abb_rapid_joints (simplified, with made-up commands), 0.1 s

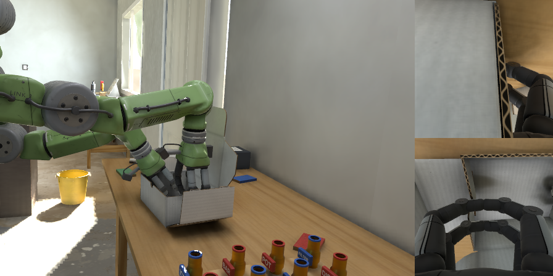R joints -16 1 66 32 143 120 62, 541 -46 66, 2 8 -100, -6 100 8, 0, tips 19 -5 127, 18 5 128, -18 6 128, -18 -5 128. L joints -11 -8 14 100 146 87 80, 548 142 18, 57 3 -82, -7 100 -1, 8, tips 18 15 127, 18 -10 126, -18 -10 126, -18 12 127. Torso joints 755. Base. Camera 213 -852 372, 41 90 -17, 91 -40 6
T_ROB_R: MoveAbsJ [-16.0,1.4,65.6,32.3,143.1,120.2,62.1], v10, fine, tool0;
T_ROB_R: g_MoveTo 0.0;
T_ROB_R: Set_thumb [19.0,-4.9,127.5];
T_ROB_R: Set_index [18.4,5.0,128.3];
T_ROB_R: Set_middle [-18.4,5.5,127.9];
T_ROB_R: Set_ring [-18.4,-4.9,128.1];
T_ROB_L: MoveAbsJ [-11.0,-7.5,14.0,100.0,146.1,87.1,79.6], v10, fine, tool0;
T_ROB_L: g_MoveTo 8.4;
T_ROB_L: Set_thumb [18.2,14.5,127.5];
T_ROB_L: Set_index [18.4,-9.8,125.9];
T_ROB_L: Set_middle [-18.4,-10.1,125.9];
T_ROB_L: Set_ring [-18.4,12.2,126.9];
Set_torso [755.1];
Set_base [0.0,0.0,0.0];

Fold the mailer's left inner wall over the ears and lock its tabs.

T_ROB_R: MoveAbsJ [-15.6,1.7,63.8,32.0,144.7,119.0,62.3], v150, fine, tool0;
T_ROB_R: Set_thumb [18.9,10.6,116.6];
T_ROB_R: Set_index [18.4,-21.2,107.5];
T_ROB_R: Set_middle [-18.4,-19.5,107.8];
T_ROB_R: Set_ring [-18.4,20.1,107.7];
T_ROB_L: MoveAbsJ [-11.0,-7.3,11.9,98.2,147.8,81.6,82.1], v150, fine, tool0;
T_ROB_L: g_MoveTo 11.9;
T_ROB_L: Set_thumb [18.2,16.5,128.5];
T_ROB_L: Set_index [18.4,-11.8,126.9];
T_ROB_L: Set_middle [-18.4,-10.3,126.5];
T_ROB_L: Set_ring [-18.4,11.0,126.7];
Set_torso [753.2];
Set_base [0.0,-0.1,0.0];
